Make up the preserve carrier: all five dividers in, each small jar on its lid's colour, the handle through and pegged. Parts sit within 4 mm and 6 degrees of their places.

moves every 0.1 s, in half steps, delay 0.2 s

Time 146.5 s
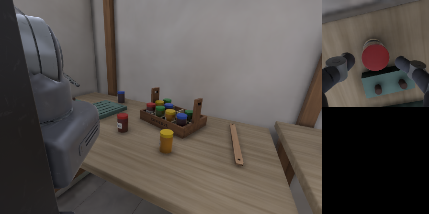C520 R337565495491598518568493573063t500456675i530625657m500542678r470625657e376484390

R504534501t500505500m500495500
R500520500t500505500m500495500e494512498
R500508500t500505500m500495500e495510497
Rt500505500m500495500
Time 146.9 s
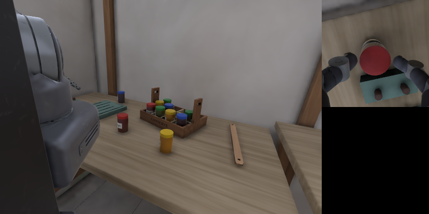C520 R338571495491598518568493573055t500460676i530625657m500538678r470625657e375486390

R500500500t500505500m500495500
Rt500501500m500499500
Rt500509498i500496503m500485496r500498501
Rt500519494i500493506m500471490r500495504
Rt500526491i500493506m500462484r500492506
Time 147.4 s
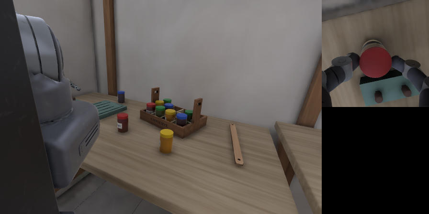C520 R338572495491598518568493573046t500464676i530625657m500534678r470625657e375487390

R500496500i500492506m500464485r500492506
R500480500500502500500t500526491i500492506m500463485r500492506
R501458498500504500500i500492506r500492505
R506428499502506501500i500492505r500492505
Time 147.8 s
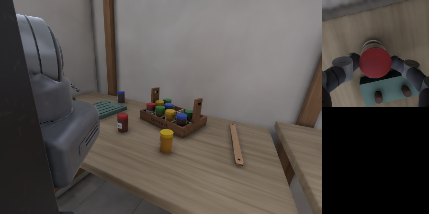C520 R338572495491598518568493573042t500466675i530617663m500531677r470617663e375487390

R511404498500508500500i500492505r500492505
R525392495500510500500i500492505r500492505
R538396494500512500500t500525492i500492505r500492505
R552402491498512499500i500492504r500492504
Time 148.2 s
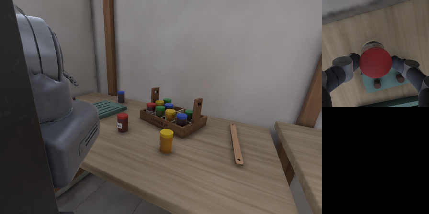C520 R339558495491598518571493570042t500466675i530607670m500532677r470608669e375480388

R566412491498510499500i500494503r500492504
R582426489498510499500e512442474
R591438486498512499500i500496502r500496502e512446474
R598452486498512499500e518448473
